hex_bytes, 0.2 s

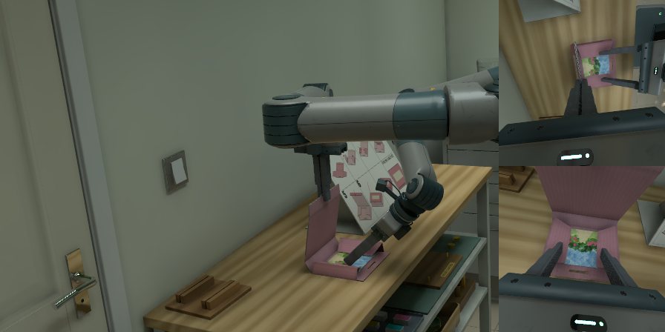R 198 761 1733, -61 70 37, 53 1 85, 86. L 128 611 1776, 0 100 1, 85 0 -53, 2. Base. Camera 794, -3 28 96, 99 11 0

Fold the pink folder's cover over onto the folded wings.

800800800800800800502800800800800800800FFE800800800
